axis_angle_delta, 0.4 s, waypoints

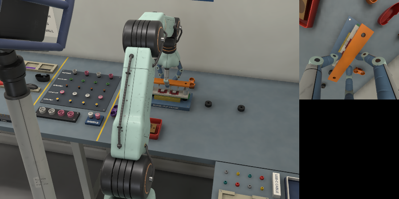R 526 -201 108, 2 -1 -100, 95 -33 2, 38, tips 0 -30 146, 22 13 146, -22 13 146. Base. Camera -628 -8 1002, 76 -7 -65, -12 -99 -2

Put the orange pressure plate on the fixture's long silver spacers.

position: 0.1 0.1 -0.1; rotation: -0.03 -0.04 -1.00 0.5; gripper: 2.2; thumb: 0.0 0.5 -0.1; index: -0.1 -0.4 -0.1; middle: 0.1 -0.3 -0.1
base: 0.0 0.0 0.0
